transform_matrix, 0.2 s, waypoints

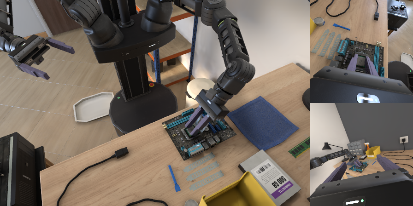R 407 -354 282, 78 62 -7, 62 -78 -7, 110. L 687 -13 27, 4 -61 -79, -100 -1 -4, 27. Camera 981 -256 656, -58 22 -78, 42 90 -7
right matrix: 0.101 0.620 0.778 0.407 -0.014 -0.781 0.625 -0.354 0.995 -0.075 -0.070 0.282; gripper: 0.110
left matrix: -0.018 -0.999 0.037 0.687 -0.794 -0.009 -0.608 -0.013 0.608 -0.040 -0.793 0.027; gripper: 0.027

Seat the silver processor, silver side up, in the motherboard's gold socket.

right matrix: 0.100 0.621 0.777 0.408 -0.014 -0.780 0.625 -0.355 0.995 -0.073 -0.070 0.282
left matrix: 0.005 -1.000 0.006 0.689 -0.835 -0.008 -0.550 -0.013 0.550 -0.002 -0.835 0.025; gripper: 0.024
